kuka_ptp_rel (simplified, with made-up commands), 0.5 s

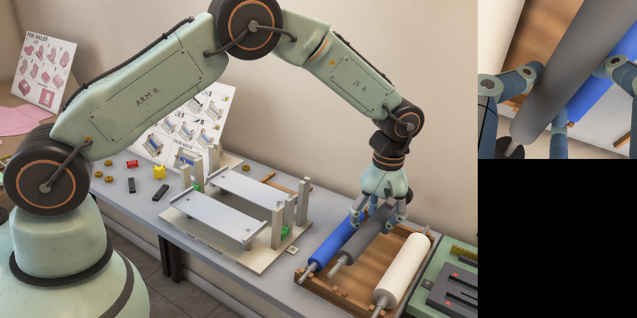R joints 37 45 77 5 52 -129, 465 -368 95, 0 -1 -100, 3 100 -1, 51, tips 0 -23 150, 32 21 147, -33 21 147. Torso joints 279. Base. Camera -254 -571 644, 67 55 -49, 63 -77 0

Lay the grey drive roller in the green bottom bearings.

PTP_REL {A1 -4.10, A2 -14.60, A3 12.50, A4 -3.38, A5 -0.22, A6 22.79}
GRIP(36.0)
